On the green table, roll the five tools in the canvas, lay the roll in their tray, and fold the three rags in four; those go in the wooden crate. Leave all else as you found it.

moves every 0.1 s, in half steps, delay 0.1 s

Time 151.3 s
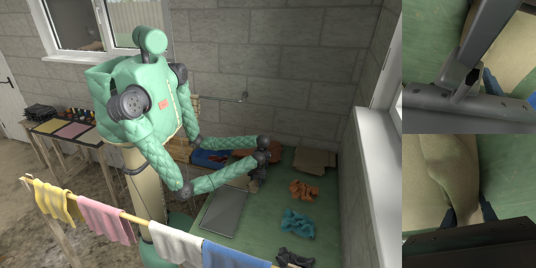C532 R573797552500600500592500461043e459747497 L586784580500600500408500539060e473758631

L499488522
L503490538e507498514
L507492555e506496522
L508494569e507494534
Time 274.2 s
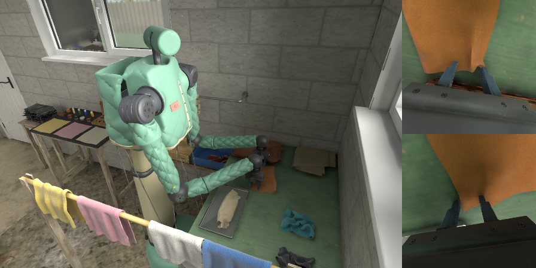C532 R569798546504600498592496461042e450757502 L588796597501600500408500539050e469758637

hold
hold
R498502499498500499497 L498496499500500500497
L498496499500500500497
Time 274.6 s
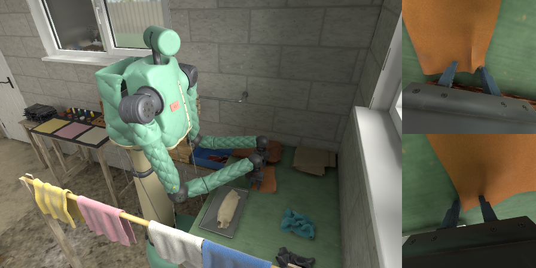C532 R569798546504600498592496461040e450757502 L588797597500600500408500539050e469758637

R498502499501500498497
L498496499500500500497
R499502497500500500497 L498496499500500500497
L498496499500500500497
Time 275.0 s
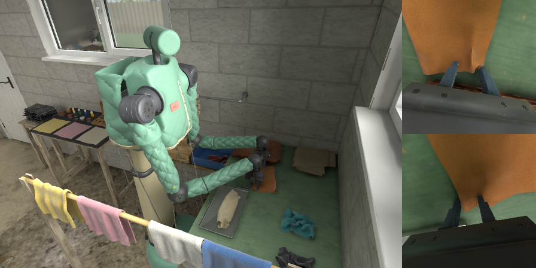C532 R569798546504600498592496461034e450757502 L588796597500600500408500539044e470758637

R498502499500500500497 L498498499500500500497
L496498498500500500497
R496502498500500500497 L496496498500500500497
L496496498500500500497
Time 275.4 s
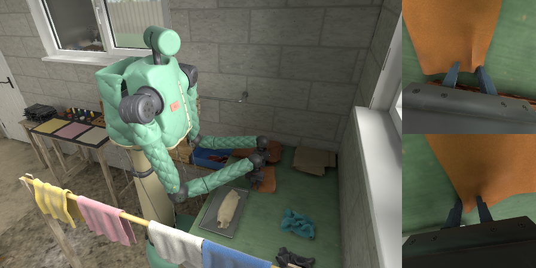C532 R570798546504600498592495461029e450757502 L588797597500600500408500539038e470758637

R496502498500500500497 L498496499500500500497
L498498499500500500497
R496502500500500500497 L498496499500500500497
L498496499501500498497
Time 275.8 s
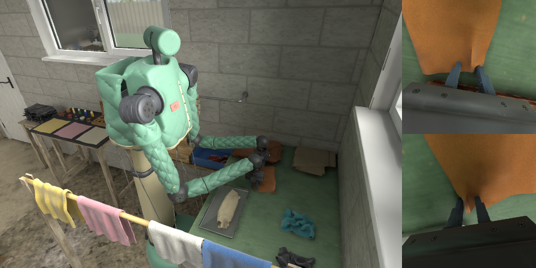C532 R570798546505600498592495461023e450757502 L588797597500600500408500539032e470758637

R494502498501500503497 L498496499501500498497
L497498501500500500497
R496502498500500500497 L497498501500500500497
R496502498500500500500 L498496499500500500497
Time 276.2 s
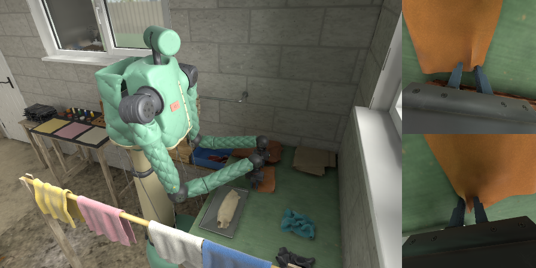C532 R570798546505600498592495461017e450757502 L588797598500600500408500539026e469758637

R496502498499500502497 L496496498500500500497
L498496499500500500497
R496502500500500500497 L498498499500500500497
L498498499500500500497
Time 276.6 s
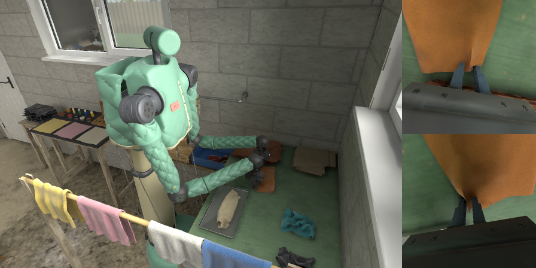C532 R570798546504600497592495461012e451757502 L588796597500600500408500539020e469758637

R496502500502500501497 L498496499500500500497
R496502498 L498496499500500500497
R496502498499500502497 L498496499500500500497
L496498498500500500497
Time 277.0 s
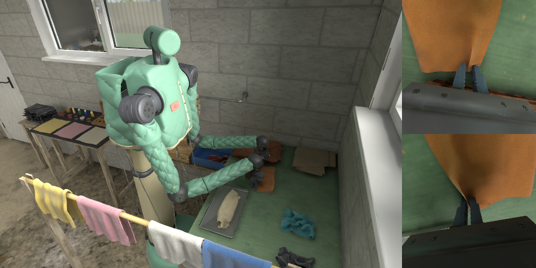C532 R570798546505600498592495461003e450757502 L588796597500600500408500539014e470758637

L498498499501500498497
L498498499501500498497
L498496499500500500497
hold
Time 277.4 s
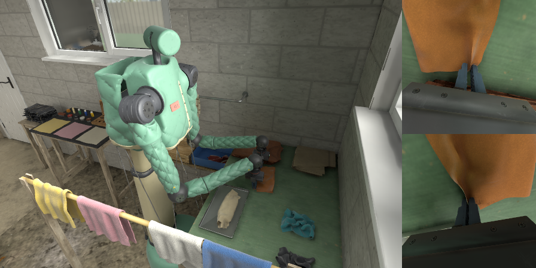C532 R570798546504600497592495461003e450757502 L588797597501600500408500539006e469758637

L498498499500500500497
hold
hold
hold
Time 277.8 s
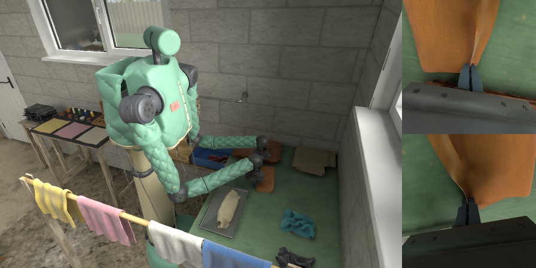C532 R570798546504600498592495461003e450757502 L588797597500600500408500539003e470758637

R496486498500500500497 L501484498499500497500
R497470497 L504470495498500495505e508502492
R502458494499500497500 L509462495499500493500e510502491
R505456493499500497505e513496506 L509462493498500495500
R505456493 L512462492498500495500
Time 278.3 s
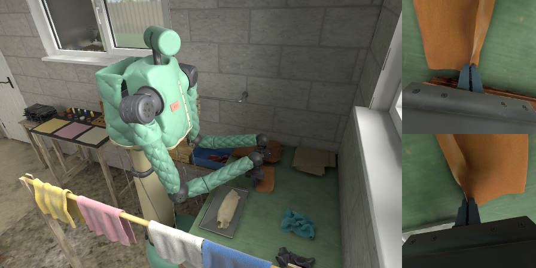C532 R570793546505600497592494461002e451757502 L590791597503600499408503539003e470758636

R507456494499500497500 L517462492497500492500
R510456491498500495500 L519460491497500492500
R517454490499500493500 L523456488497500492500
R523454486498500495500 L526454485497500492500
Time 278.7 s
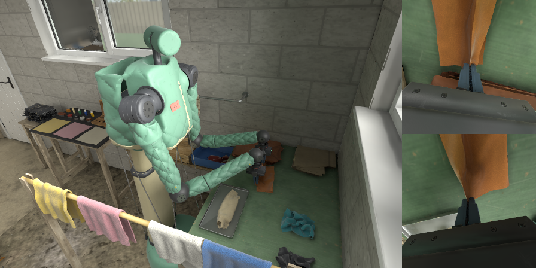C532 R572785545507600496592492461003e453756501 L593785595507600497408508539003e472758636

R529454482496500494500 L530454485498500495500e538500482
R535454480497500492500 L534454482498500495500
R538456477497500492500 L537454479497500492500
R538462477499500493500 L537460479497500492500
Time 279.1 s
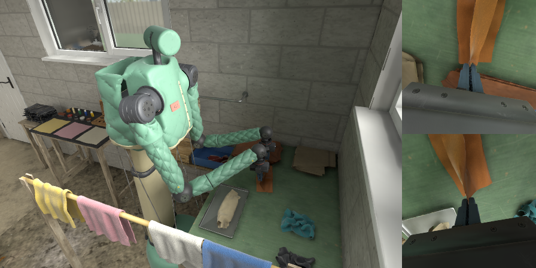C532 R578776541512599494591487461003e458755499 L600776592511599495409512539003e479758633

R540466478497500492500 L539464480497500492500
R543468475 L543470477e550496476
R544474473498500495500 L545474476498500495500e553496473
R545476471 L548476475e557494474
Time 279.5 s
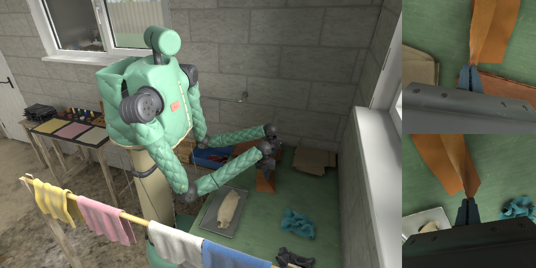C532 R588768536516598492591482462003e468751496 L610769587516598493409518538003e490757629

R546480470499500497500 L548478475500500496500e558490477
R548482470499500497500 L549482473500500496500e556488476
R547486472500500496500 L548486475e554488475
R542494474 L544494478
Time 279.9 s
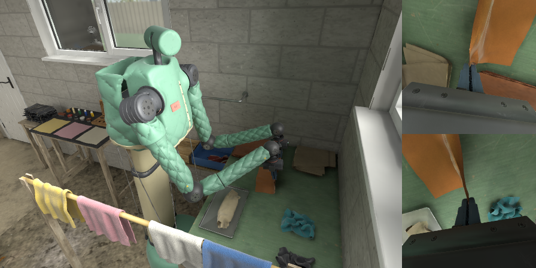C532 R599765530518598492590480462003e475748494 L620765582519598493410520538003e500756624

R539500475500500500500 L540500478
R536508476 L537508479500500500500
R535512478 L535512480499500502500
R533516479502500501500 L534516482501500503500
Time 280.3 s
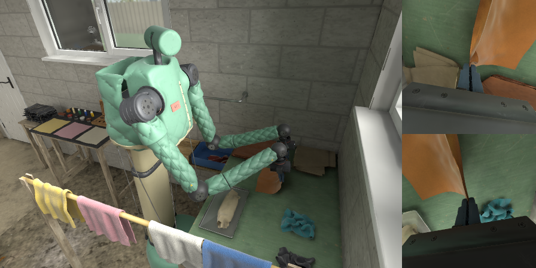C532 R607767525518598492590480462003e481745492 L629767578518598493410520538003e507754621

R533518479501500503500 L534516482
R533520479 L533518484e537488475
R532520481502500501500 L531520483500500500500
R530522480502500501500 L531522483501500503500
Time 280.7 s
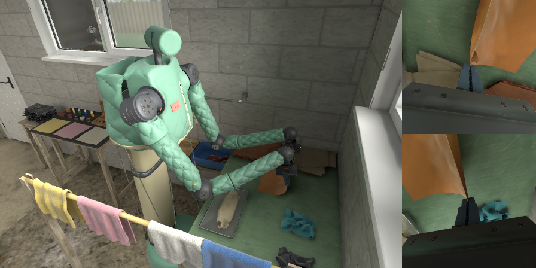C532 R615771521516598492591482462003e487742492 L637771574517598493409518538003e513752617

R528520481 L530520485
R517512490500500500500 L517512490
L504502495
R496496498
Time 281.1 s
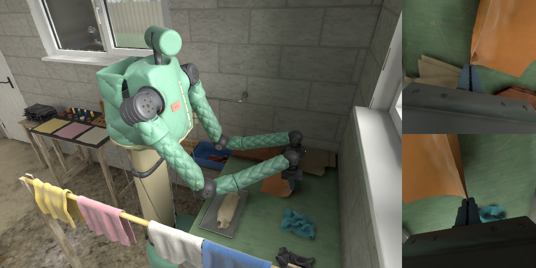C532 R620775519516599493591483462003e490740491 L642775571515599494409516538003e517750615

hold
hold
hold
R510510491499500502500 L511510494
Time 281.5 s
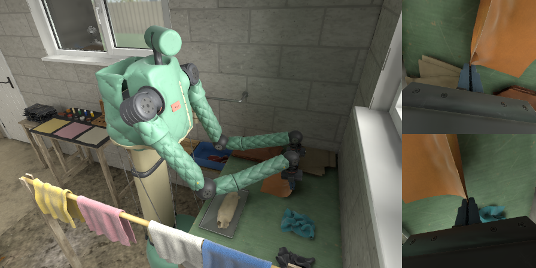C532 R620775519516599493591483461003e490740491 L642775571516599493409517538003e517751615

R524522484 L525524487502500501500
R532530481501500503500 L532530486
R529530482 L530528485501500503500
R529526484502500501500 L530526487
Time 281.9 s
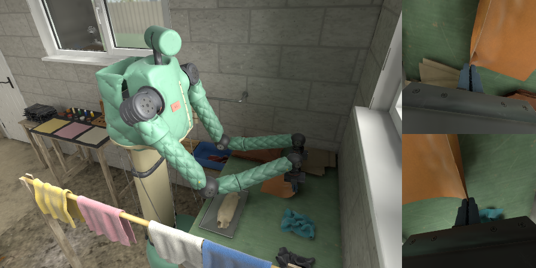C532 R624779516514599493591484461003e493738491 L647779569515599494409516539003e521749614

R529522484 L530522487502500501500
R531520483500500500500 L532520486e542480472
R534518482 L535518485
R531514483500500500500 L532516486
